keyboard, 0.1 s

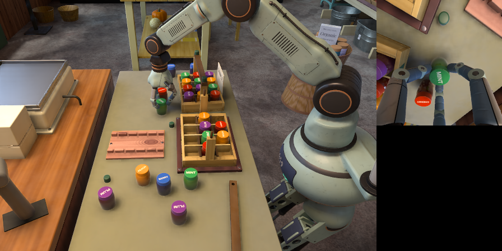R -101 664 979, 0 100 0, -100 0 -1, 38, tips 0 -26 147, 24 13 147, -24 14 147. Base. Camera 715, 1 63 78, 100 -1 0

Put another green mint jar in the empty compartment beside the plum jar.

> x17 thumb 0 7 -3 index -9 -5 -5 middle 9 -5 -5
